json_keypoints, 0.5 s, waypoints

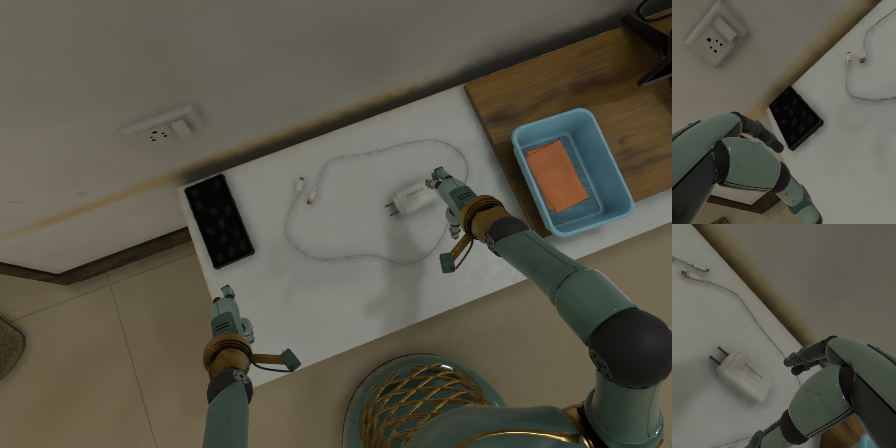R 439 -136 99, 0 0 -100, 100 0 0, 81, tips 13 -10 103, 18 89 104, 3 90 105. L 392 243 100, 2 -4 -100, -100 -9 -2, 44, tips 12 0 102, 13 -76 102, 5 -37 63. Camera 306 102 917, 20 -7 -98, -36 -93 -1
{"right": {"points": [439.5, -135.2, 218.6, 389.0, -135.5, 98.7, 489.6, -135.5, 98.5], "thumb": [12.6, -10.3, 103.3], "index": [17.8, 89.0, 104.3], "middle": [3.4, 89.6, 105.3]}, "left": {"points": [389.1, 247.9, 219.7, 359.9, 239.9, 99.2, 423.5, 245.5, 100.4], "thumb": [12.0, -0.2, 102.3], "index": [12.5, -76.4, 101.8], "middle": [5.3, -36.8, 62.8]}}

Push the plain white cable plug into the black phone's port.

{"right": {"points": [439.7, -135.7, 218.3, 389.3, -135.7, 98.3, 489.9, -135.8, 98.3]}, "left": {"points": [446.9, 192.6, 196.3, 440.9, 161.5, 78.1, 485.4, 180.6, 80.7], "thumb": [13.2, -7.5, 92.0], "index": [14.3, -56.7, 91.1], "middle": [5.3, -36.8, 62.7]}}
